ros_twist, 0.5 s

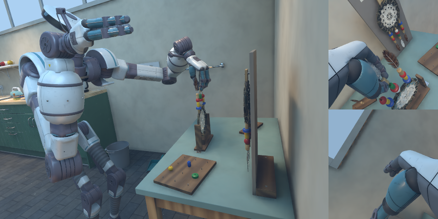R 739 -226 596, 73 68 3, 68 -72 -9, 119, tips 21 -14 152, 30 130 154, 6 130 155. L 694 303 321, 1 0 -100, -96 26 0, 1, tips 20 -45 152, 30 -72 154, 6 -61 152. Base. Camera 1161 -660 501, -58 77 -25, 81 57 -13

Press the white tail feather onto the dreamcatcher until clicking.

right_twist: {linear: {x: 0.000, y: 0.000, z: 0.000}, angular: {x: 0.00, y: 0.00, z: 0.00}}
right_gripper: {position: 0.119}
right_thumb: {thumb_x: 0.000, thumb_y: 0.000, thumb_z: 0.000}
right_index: {index_x: 0.000, index_y: 0.000, index_z: 0.000}
right_middle: {middle_x: 0.000, middle_y: 0.000, middle_z: 0.000}
left_twist: {linear: {x: 0.002, y: 0.001, z: 0.008}, angular: {x: 0.00, y: 0.00, z: 0.00}}
left_gripper: {position: 0.000}
left_thumb: {thumb_x: 0.000, thumb_y: 0.000, thumb_z: 0.000}
left_index: {index_x: 0.000, index_y: 0.000, index_z: 0.000}
left_middle: {middle_x: 0.000, middle_y: 0.000, middle_z: 0.000}
cmd_vel: {linear: {x: 0.000, y: 0.000}, angular: {z: 0.000}}
